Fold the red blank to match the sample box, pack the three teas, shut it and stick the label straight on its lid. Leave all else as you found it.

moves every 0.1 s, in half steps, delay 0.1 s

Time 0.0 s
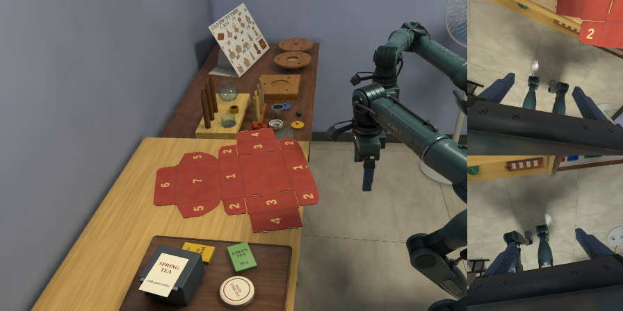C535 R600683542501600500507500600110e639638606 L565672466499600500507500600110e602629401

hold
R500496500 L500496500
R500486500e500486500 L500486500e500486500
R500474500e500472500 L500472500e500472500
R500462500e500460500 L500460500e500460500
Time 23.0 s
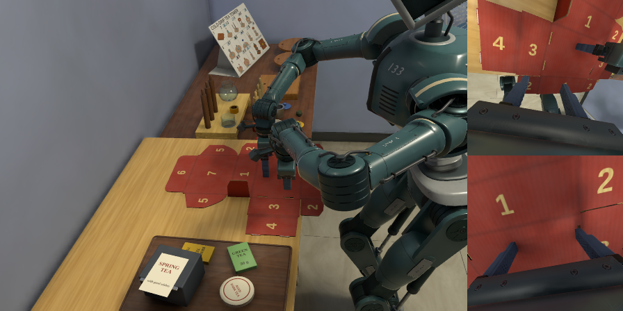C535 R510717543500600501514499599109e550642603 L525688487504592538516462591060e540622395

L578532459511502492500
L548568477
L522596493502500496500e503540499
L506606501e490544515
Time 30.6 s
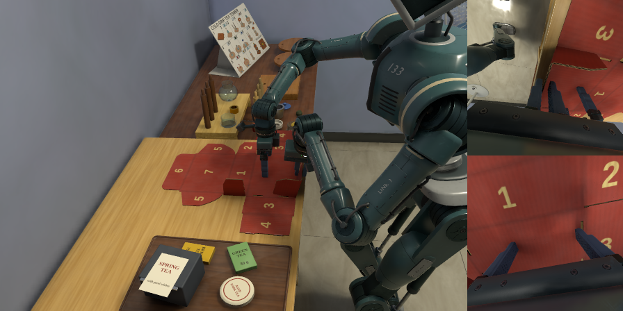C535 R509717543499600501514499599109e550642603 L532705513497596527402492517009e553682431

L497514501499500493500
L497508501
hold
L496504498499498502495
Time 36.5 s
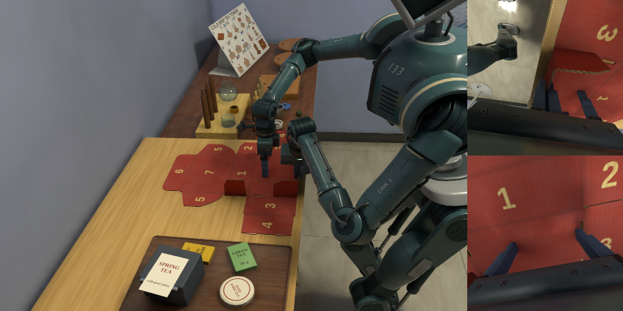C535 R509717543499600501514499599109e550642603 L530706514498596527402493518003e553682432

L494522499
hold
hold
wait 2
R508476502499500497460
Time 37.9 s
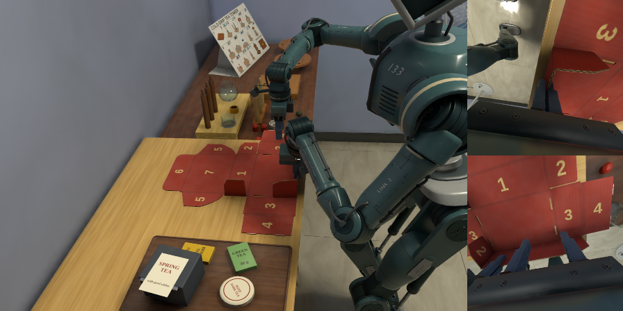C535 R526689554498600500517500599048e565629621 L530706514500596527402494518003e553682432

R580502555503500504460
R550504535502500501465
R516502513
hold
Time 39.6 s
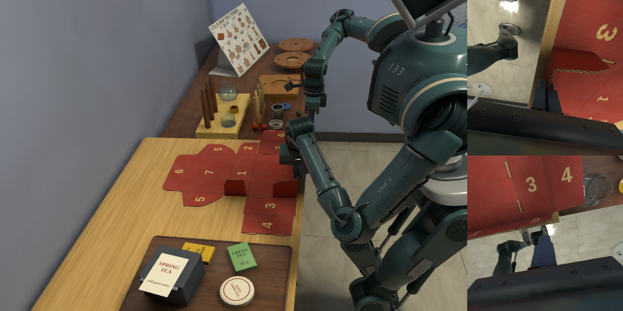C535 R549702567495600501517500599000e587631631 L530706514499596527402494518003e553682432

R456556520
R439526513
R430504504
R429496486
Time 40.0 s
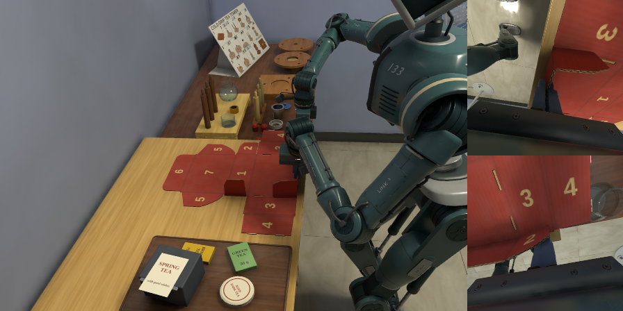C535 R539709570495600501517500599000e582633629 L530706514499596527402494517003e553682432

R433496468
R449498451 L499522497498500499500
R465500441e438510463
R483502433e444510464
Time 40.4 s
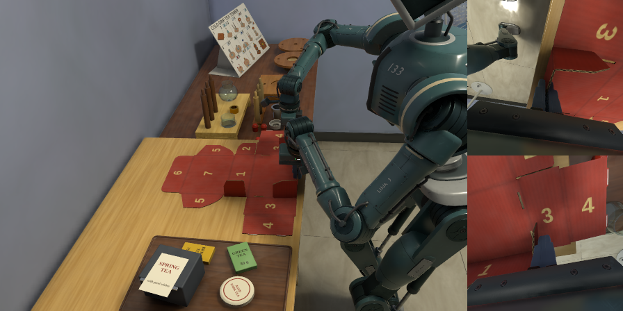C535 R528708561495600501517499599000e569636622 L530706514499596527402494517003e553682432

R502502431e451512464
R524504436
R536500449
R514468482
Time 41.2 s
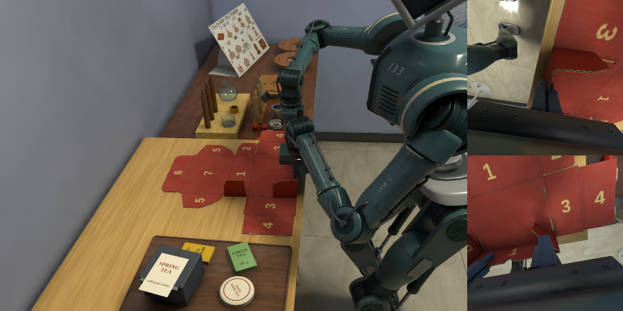C535 R527693554495600501517500599000e564631620 L530706514499596527402494517003e553682432

hold
hold
hold
hold
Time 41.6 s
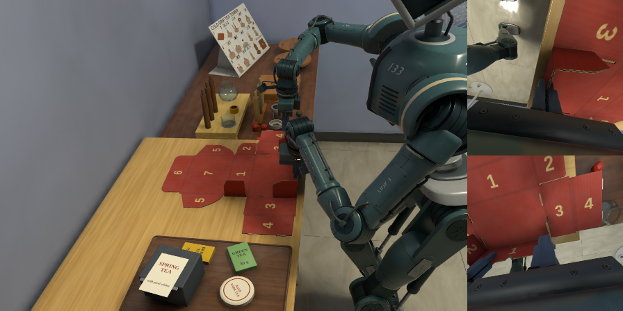C535 R527691556495600501517499599000e565630621 L530706514499596527402494517003e553682432

hold
hold
R471504539494500503540 L496522498
R445506575490500506540 L496522498497500496500
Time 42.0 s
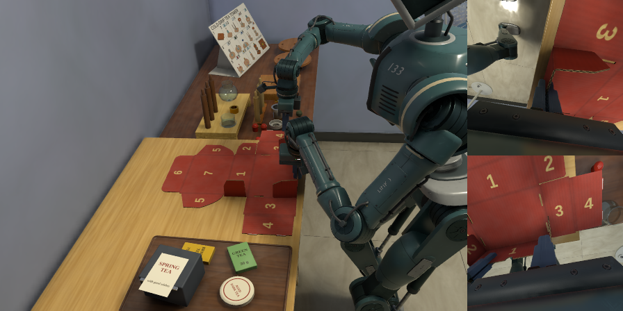C535 R525691558494600500516501599000e567630623 L530706514499596527402494517003e553681432

R430516588489502508540
R425530576490500506540e520500510 L496522498497502496500
R419546557495500504532
R416560540499500502500 L496522498497502496500
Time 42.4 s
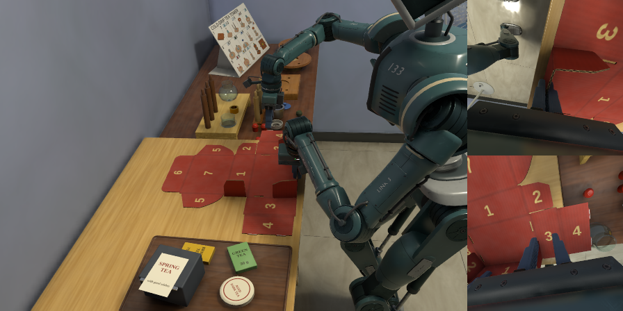C535 R512695573490599493517508598032e573630626 L530706514501596527402496517003e552681432

R422574529 L496522498
R434576522 L496522498497502496500
R460570513 L496522498
R483558502 L496522498
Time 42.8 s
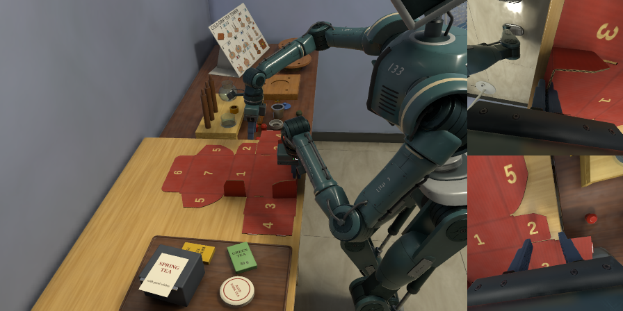C535 R496711579490599493517509598050e565637619 L529706514503596526402498518003e552681433

R496544500 L496522498498502499500
R498528499
R498516499
hold
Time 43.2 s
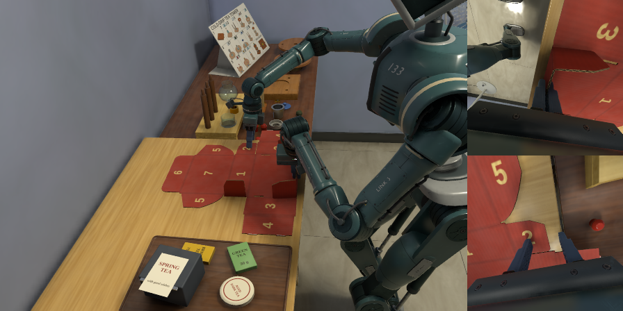C535 R496717579490599493517508598050e564639618 L529706514504596526402499518003e552681433

hold
R497506494
R495506488 L496522498498502499500
R491504482498498499500
R489504478e487496491
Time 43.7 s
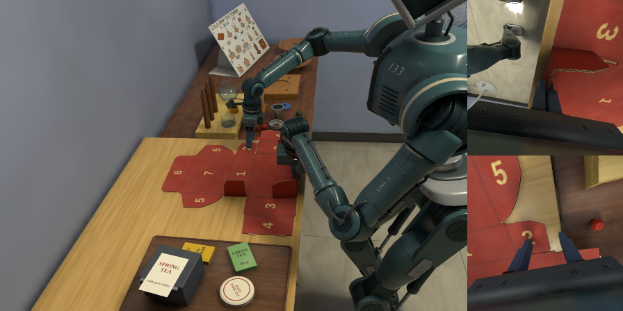C535 R496717579490599494517507598051e563640617 L529706514504596526402499518003e552681433

R489502478497498501500
R490502481
R494502490
hold
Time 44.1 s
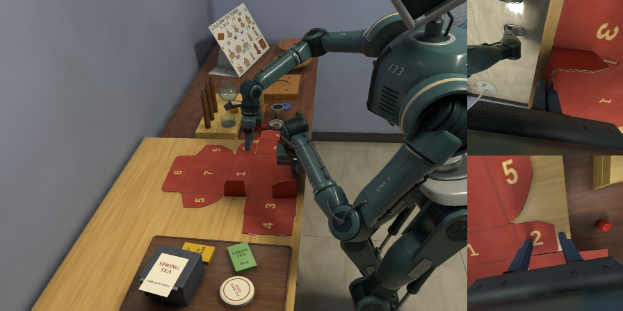C535 R494717575490599493516508598050e561639616 L529706514504596526402499518003e552681433

R498496499500498500500
R498488499
R496476498496500500500
R498468495491500500500
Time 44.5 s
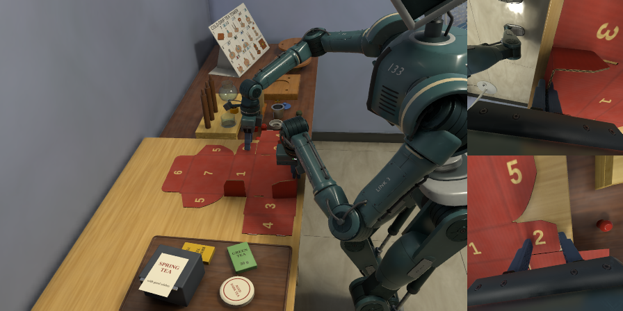C535 R494715574490599493515508599050e561638617 L529706514504596526402499518003e552681433

R497464489490500502500
R495464484490500502500
R495466479490500502500
R495466475490500502500
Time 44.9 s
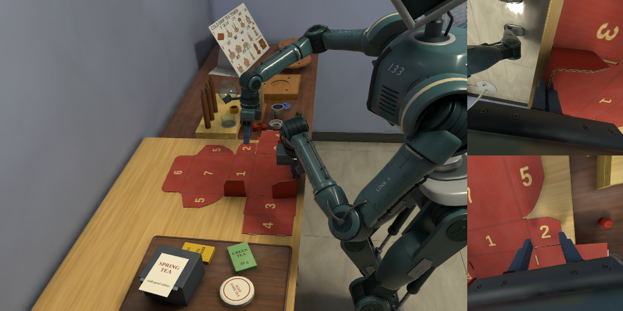C535 R494707572489598486515516598050e563636618 L529706514504596526402499518003e552681433

R494472472491500500500
R494478477491500500500
R498484504483500502500
R502490535476500503490
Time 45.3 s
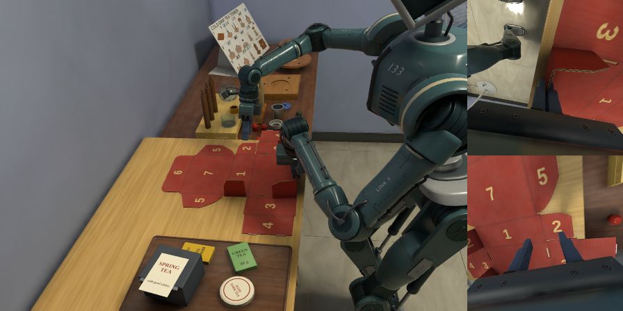C535 R493701567488597479515523596050e564635619 L529706514504596526402499518003e552681433

R505502555473500504500
R505518555473500504486
R506536546478500504500
R501548532485500503500
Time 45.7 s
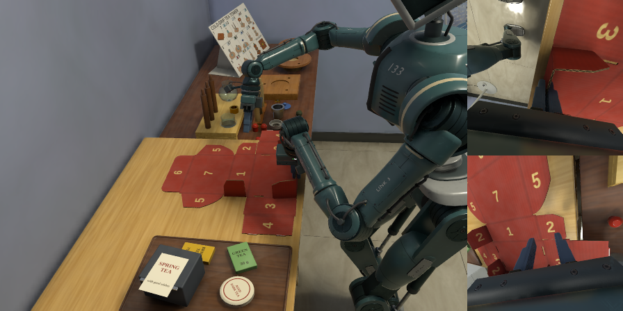C535 R495703577485591461514542590035e573638624 L529706514504596526402499518003e552681433

R499556515493500501500e502516496
R496554495
R494530472498500499500
R492504455
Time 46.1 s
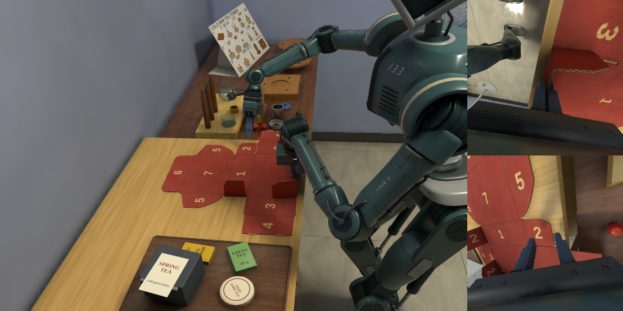C535 R495713578484588456514546588035e572641623 L529706514504596526402499518003e552681433

R490476454500500500500
R491462457
R492458460
R493466453503500499500
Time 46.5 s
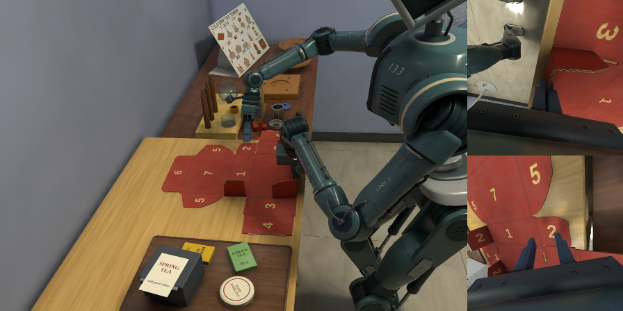C535 R493707569484588455513547587035e569640622 L529706514504596526402499518003e552681433

R491478448505500498500
R490492445508500497500
R490506445510500498500e464496474
R490518445510500498500e461498471
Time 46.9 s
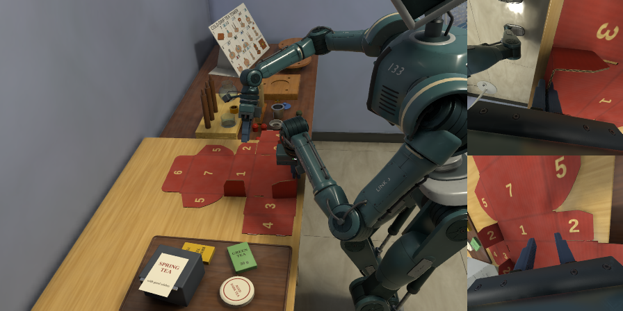C535 R492703558485590460514542590035e563639617 L529706514504596526402499518003e552681433

R491532452510500498500
R491542461511500497500
R492552471511500497500
R494552481511500497500
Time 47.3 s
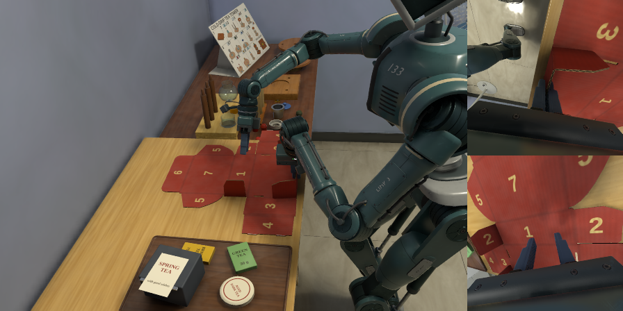C535 R490710549486593467514535593035e555641610 L529706514504596526402499518003e552681433

R495522502512498490500
R494484520512496481500
R492466529510494476500
R492468529509494473486
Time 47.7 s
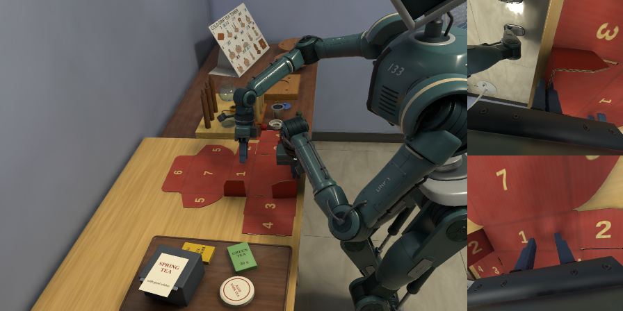C535 R489712550496597475515525596035e551640606 L529706514504596526402499518003e552681433

R492480532512494472500
R496494534514496469500
R497504537514498469500
R497508537514498469500
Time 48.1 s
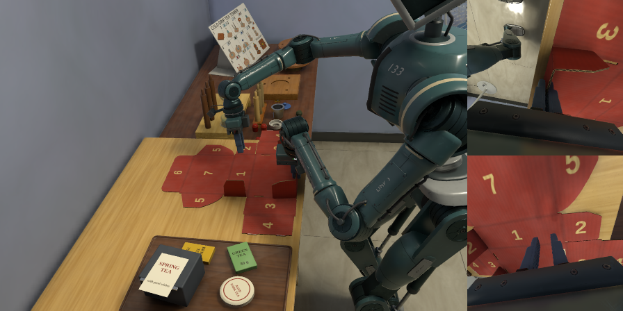C535 R488708557517597484516513598021e544638597 L529706514504596526402499518003e552681433

R496508538516496470500
R495508536514496473500
R497504523508498484500
R498502508504500493500
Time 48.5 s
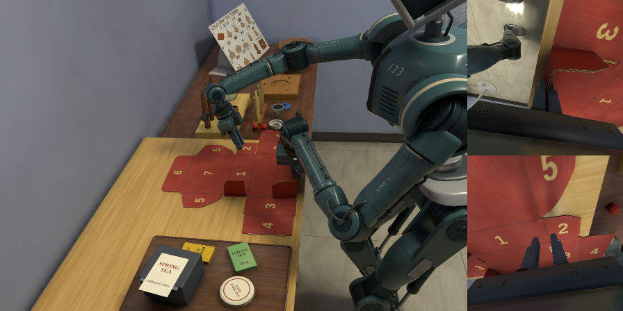C535 R488709564537593494515501599021e538639585 L529706514504596526402499518003e552681433

hold
R497504501500500500478
hold
hold
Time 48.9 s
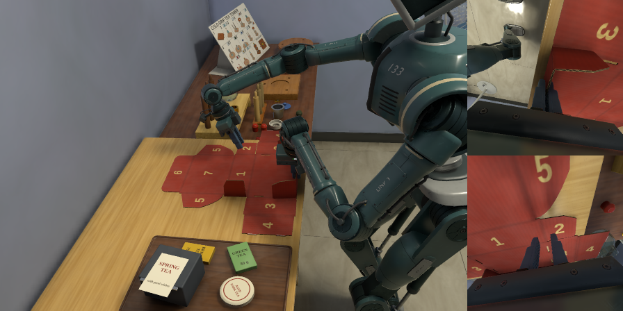C535 R488709565538592494515500599015e538639584 L529706514504596526402499518003e552681433

hold
hold
hold
hold
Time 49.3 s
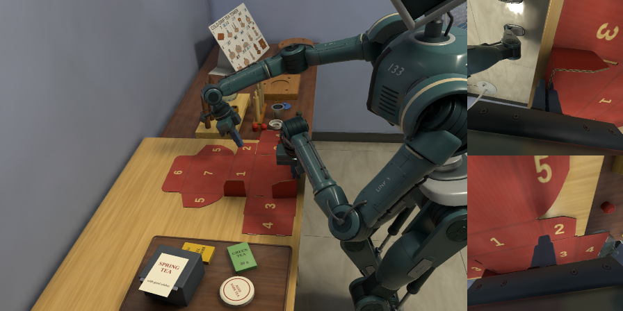C535 R488709565538592494515500599000e538639584 L529706514504596526402499518003e552681433

hold
R503504515502502514540
R511506531500502530540e546480603
R516504538499502536540e560482610
R520506540498502539540e572486605
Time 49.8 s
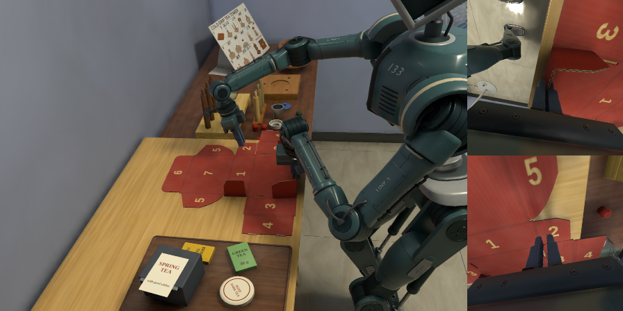C535 R490709570521598494516502599018e546636600 L529706514504596526402499518003e552681433

R523510550498502551532
R523518546498502548500
R515532523499500529500
R502538501499500511500
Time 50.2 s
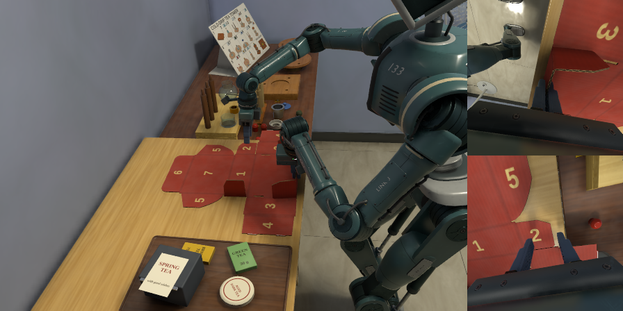C535 R495713578491599493515508598050e562636618 L529706514504596526402499518003e552681433

R496532491
R496516487
R496506482
R497502485
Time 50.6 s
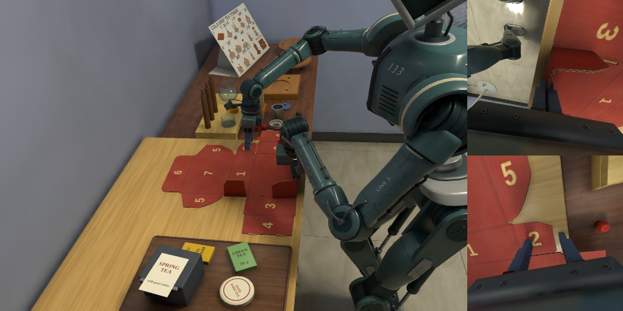C535 R494717576489599493515508598050e561638616 L529706514504596526402499518003e552681433

R497502492
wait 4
R498502499
hold
hold
R498502495
R497502492
R498502490
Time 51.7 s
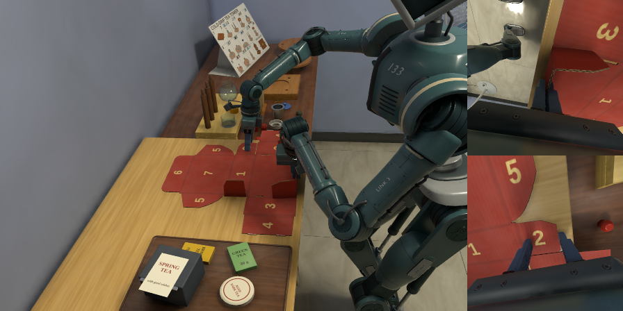C535 R494717574490599493516508598051e560638616 L529706514504596526402499518003e552681433

hold
R497496492
R498488490
R497476487494498499500
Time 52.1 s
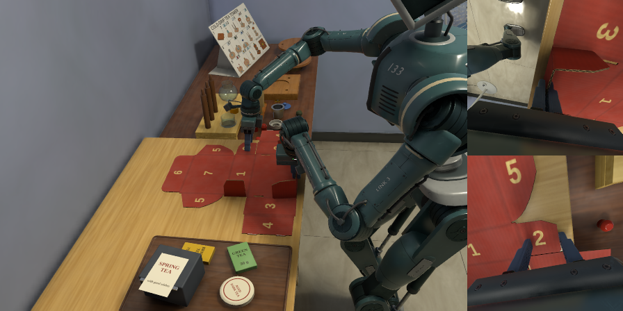C535 R494717574490599494516507598051e560637616 L529706514504596526402499518003e552681433

R497468485488498501500
R497464480487500503500
R497462476488500501500
R496464469488500501500
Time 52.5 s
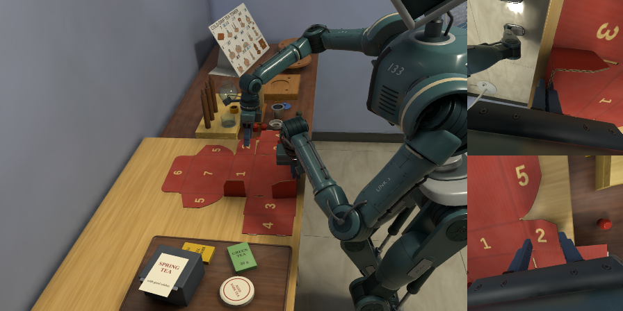C535 R494709573488599489515513598051e561635618 L529706514504596526402499518003e552681433

R497470467488500501500e497486501
R497486476491500500500
R500500487
hold
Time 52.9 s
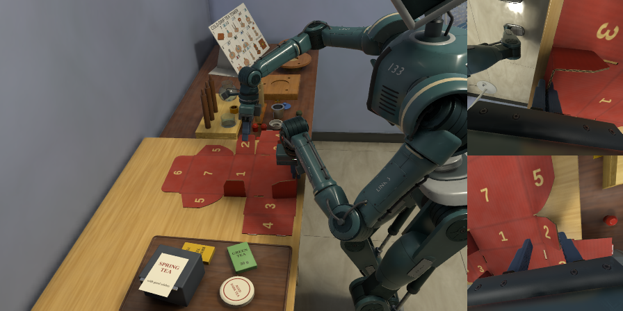C535 R493703569488598484515518597051e561633618 L529706514504596526402499518003e552681433

hold
R498498481494500499500
R498488474489500499500
R500488496481498502500
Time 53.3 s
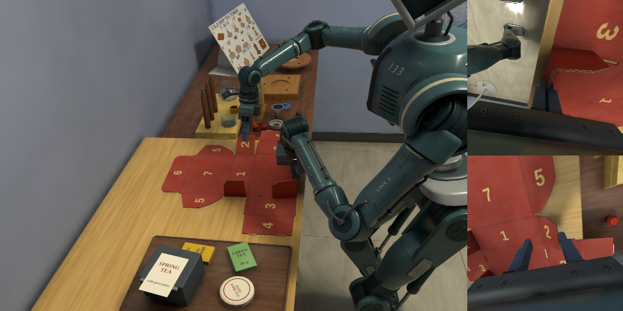C535 R493702567488598482515519597050e561633617 L529706514504596526402499518003e552681433

R505494530473498504490
R508506554470500505500
R505516555473500504489
R504534545478500502500
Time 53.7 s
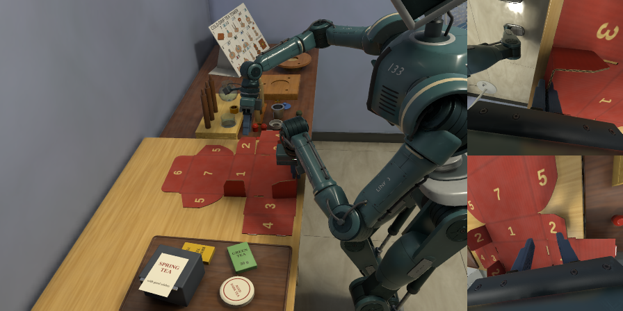C535 R494701573486592465514537592036e570635623 L529706514504596526402499518003e552681433

R501548532483500502500
R499556515
R497554496
R492530471500500500500
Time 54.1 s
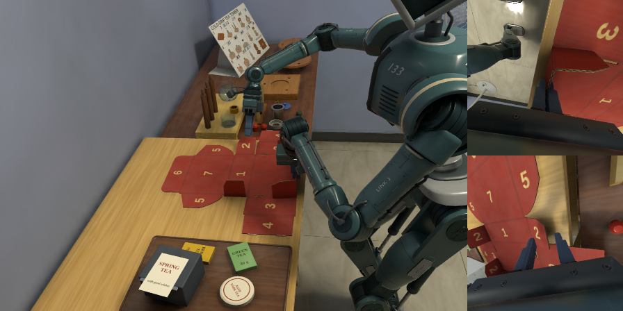C535 R495711578484588455513547588036e572640623 L529706514504596526402499518003e552681433

R492502455
R491476452e483488493
R492462460
R492460455
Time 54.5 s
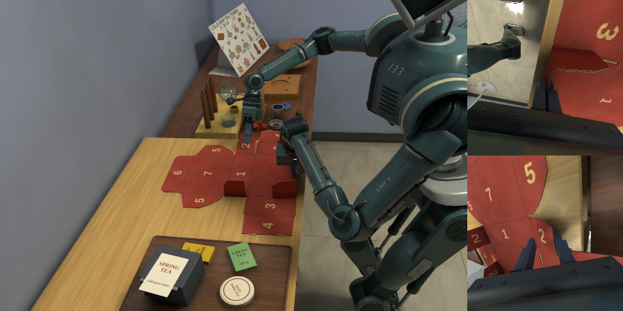C535 R494710570484588456513546588036e569639622 L529706514504596526402499518003e552681433

R493466453501500498500
R491478448505500498500
R490490445508500497500
R489506443508500497500
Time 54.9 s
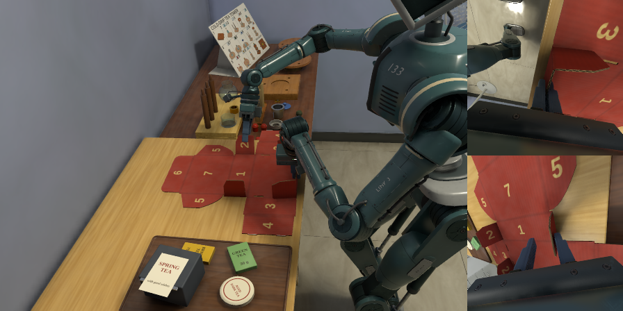C535 R492704561484589458513544589036e565637620 L529706514504596526402499518003e552681433

R490518445510500498500
R491532452510500498500
R492542460510500498500e466506466
R492552471511500497500
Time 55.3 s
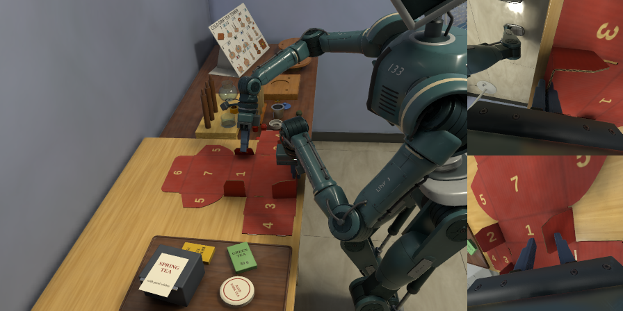C535 R490707549486593465514537592036e556639612 L529706514504596526402499518003e552681433

R493552483512500495500
R494522503512498490500
R493488521511496483500
R492474532510496476500
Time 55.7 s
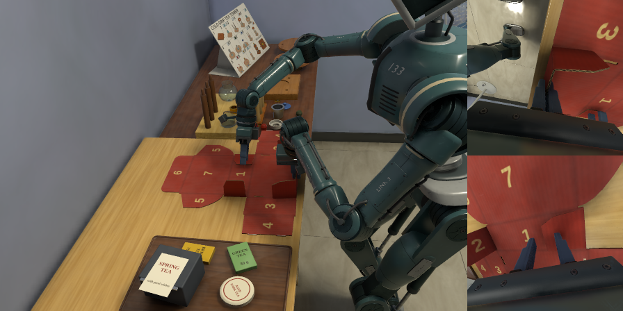C535 R490713547491596474515528595036e551639606 L529706514504596526402499518003e552681433

R493468530509494473486
R492478532512494472500
R493494535513496471500
R497504537514498469500
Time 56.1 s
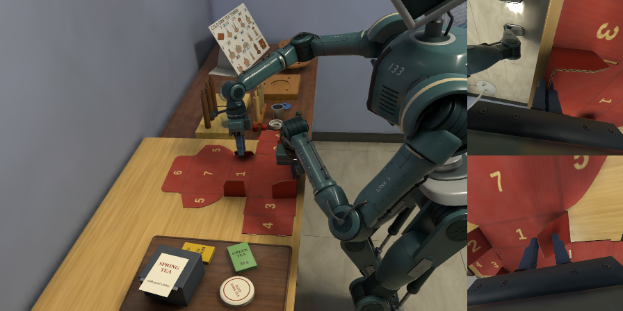C535 R488708554511598481515517597022e545636599 L529706514504596526402499518003e552681433

R497508541514498469500
R495510540516496470500
R496508534515496472500
R498504521509498482500
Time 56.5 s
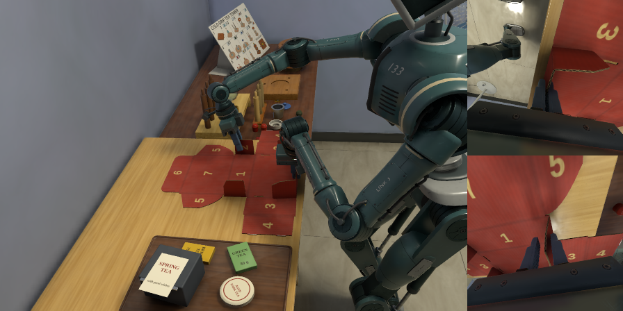C535 R488709562533594492515503599022e538638586 L529706514504596526402499518003e552681433

hold
hold
R497502501500500500478
hold
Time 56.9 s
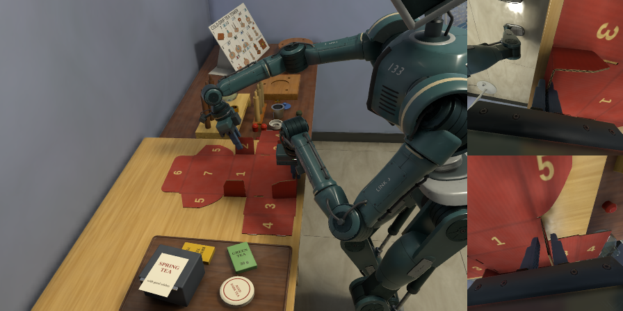C535 R488709564538592494515500599022e537638584 L529706514504596526402499518003e552681433

hold
hold
hold
hold
